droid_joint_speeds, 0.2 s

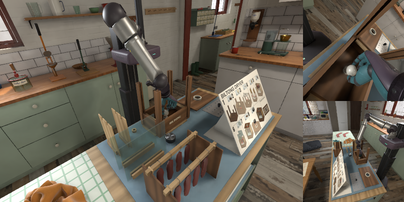R joints 46 73 32 99 -27 30 -103, 428 -79 78, 2 -24 -97, -12 96 -24, 22, tips 15 20 125, 16 69 126, 6 43 74, -10 40 66, -21 39 59. Torso joints 946. Base. Camera 956 -596 597, -68 53 -51, 65 76 -8

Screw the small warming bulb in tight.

[0.00, -0.17, -0.28, 0.39, 0.76, -1.17, 1.23, 0.94, 0.004, 0.040, -0.009, 0.005, -0.037, -0.008, 0.003, 0.000, -0.008, 0.000, 0.000, -0.016, -0.001, -0.003, -0.011, 0.000, 0.000, 0.000, 0.00]
